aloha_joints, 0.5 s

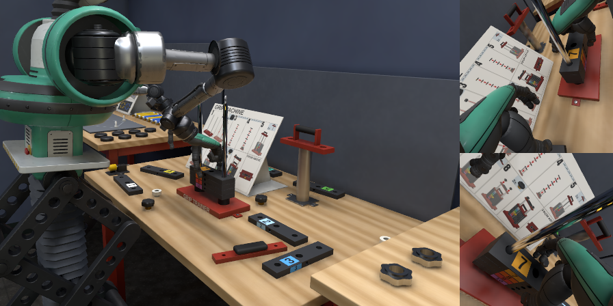R joints 95 13 -120 108 40 -82 106, 437 0 107, 8 -22 -97, 100 2 8, 65, tips 15 7 124, 24 86 125, 6 87 125, -10 40 66, -22 39 60. L joints 35 67 -44 112 75 -51 -12, 460 224 138, 0 0 -100, -70 72 0, 66, tips 15 -7 124, 24 -87 125, 6 -87 125, -10 -40 66, -21 -39 59. Torso joints 285. Base. Camera -219 -1009 483, 57 78 -25, 81 -58 2
[0.618, 1.170, -0.774, 1.950, 1.305, -0.888, -0.209, 0.69, 0.015, -0.007, 0.124, 0.024, -0.087, 0.125, 0.006, -0.087, 0.125, -0.010, -0.040, 0.066, -0.021, -0.039, 0.059, 1.666, 0.220, -2.103, 1.882, 0.705, -1.436, 1.850, 0.67, 0.015, 0.007, 0.124, 0.024, 0.086, 0.125, 0.006, 0.087, 0.125, -0.010, 0.040, 0.066, -0.022, 0.039, 0.060, 0.285, 0.000, 0.000, 0.000]

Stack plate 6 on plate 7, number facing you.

[0.672, 1.089, -0.761, 1.675, 1.702, -1.125, -1.021, 0.69, 0.015, -0.007, 0.124, 0.024, -0.087, 0.125, 0.006, -0.088, 0.125, -0.010, -0.040, 0.066, -0.021, -0.039, 0.059, 1.739, 0.211, -2.015, 2.049, 0.804, -1.587, 1.897, 0.67, 0.015, 0.007, 0.124, 0.024, 0.086, 0.125, 0.006, 0.087, 0.125, -0.010, 0.040, 0.066, -0.021, 0.039, 0.060, 0.285, 0.000, 0.000, 0.000]
